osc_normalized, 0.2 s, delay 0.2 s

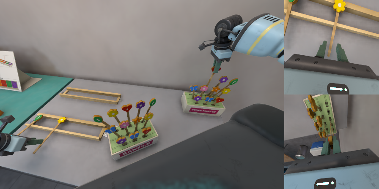R 425 -591 280, -9 -20 -98, 87 -49 2, 9. L 475 372 71, 37 -21 -91, -51 -86 -1, 32. Base. Head -21 43. Camera 98 -30 574, 68 -26 -69, -36 -93 0

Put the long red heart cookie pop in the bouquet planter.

[0.011, -0.001, -0.033, 0.000, 0.000, 0.000, 0.84, 0.018, -0.019, -0.052, 0.000, 0.000, 0.000, 0.41, 0.000, 0.000, 0.000, 0.000, 0.000]
